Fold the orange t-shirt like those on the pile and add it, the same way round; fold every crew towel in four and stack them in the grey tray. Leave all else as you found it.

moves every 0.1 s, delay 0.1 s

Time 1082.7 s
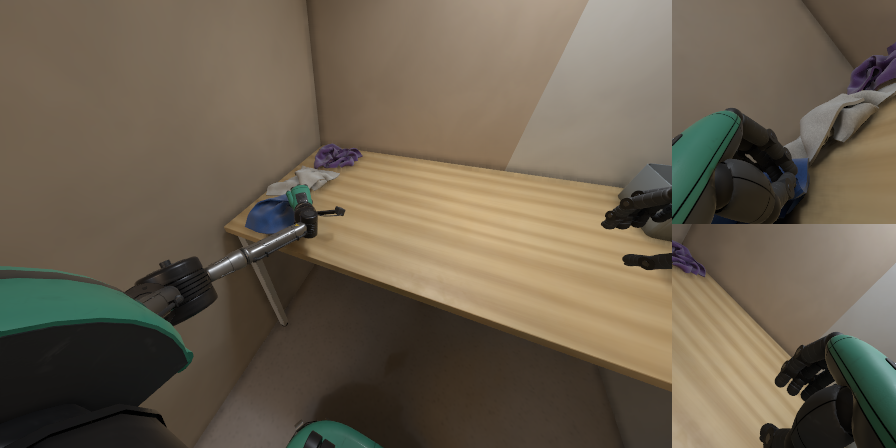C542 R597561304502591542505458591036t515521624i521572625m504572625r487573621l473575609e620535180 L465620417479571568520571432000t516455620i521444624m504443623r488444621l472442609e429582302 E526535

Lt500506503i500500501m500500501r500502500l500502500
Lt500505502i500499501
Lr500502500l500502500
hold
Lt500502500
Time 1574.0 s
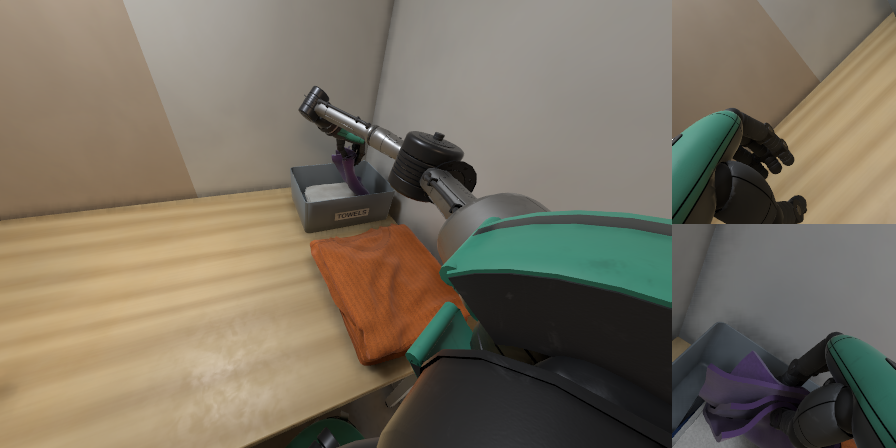C541 R518578422514598516590481539004t511536624i522554626m510557627r487547621l473549609e541540337 L371582280499593537504537407030t515476624i521430625m504431625r488430622l472429609e396547160 E457536

R489512495499500500500
R490511496498500501500
R490511497
R490511496
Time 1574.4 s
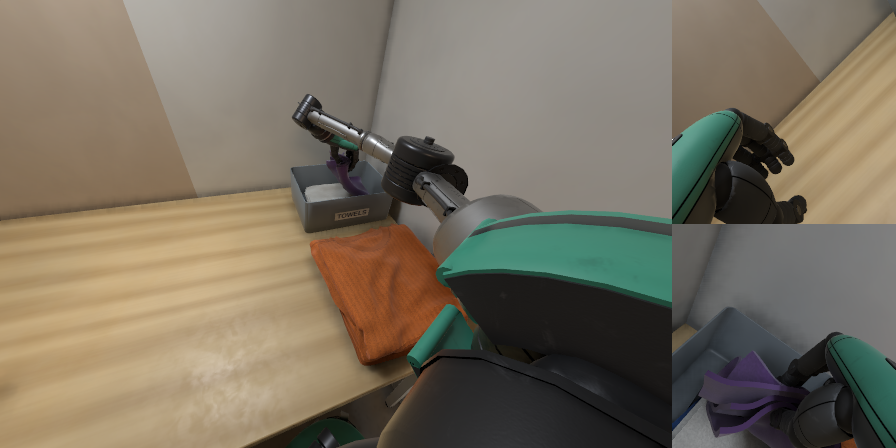C541 R514583421513598514590482539004t511536624i522554626m510557627r487547621l473549609e538542337 L371582280499593537504537407030t515476624i521430625m504431625r488430622l472429609e396547160 E457536

R491512496499500500500
R491511496499500501500
R490511497498500501500
R491511497
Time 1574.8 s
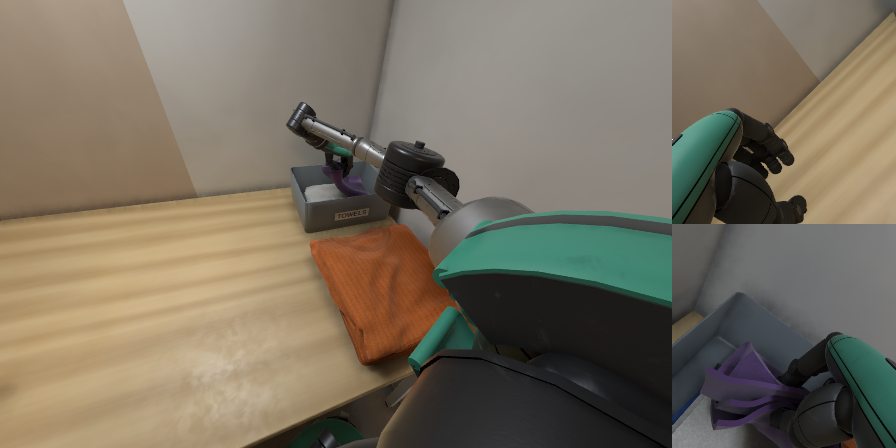C541 R509588419512598513590483539004t511536624i522554626m510557627r487547621l473549609e535544336 L371582280499593537504537407030t515476624i521430625m504431625r488430622l472429609e396547160 E457536

R491511497499500501500
R492510497499500502500
R493509497
R493508497499500501500
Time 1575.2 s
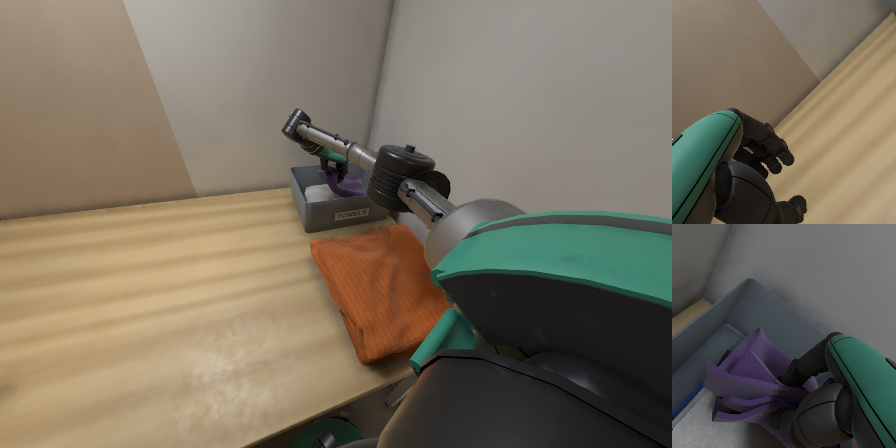C541 R506593418511599511591486540004t511536624i522554626m510557627r487547621l473549609e532546336 L371582280499593537504537407030t515476624i521430625m504431625r488430622l472429609e396547160 E457536

R494507497
R494506497499500500500
R495505498499500500500
R495504498499500501500
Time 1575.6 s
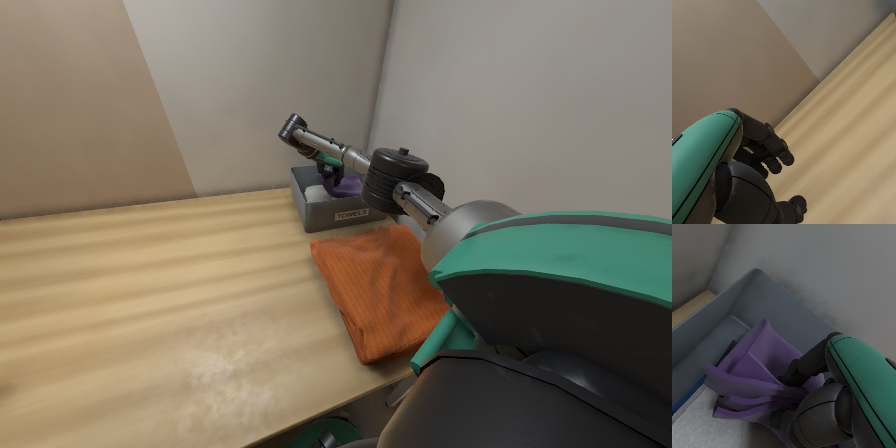C541 R503596417511599510591486540004t511536624i522554626m510557627r487547621l473549609e529547335 L371582280499593537504537407030t515476624i521430625m504431625r488430622l472429609e395547160 E457536

R497503498499500501500
R497503499
R498502499
R498501499
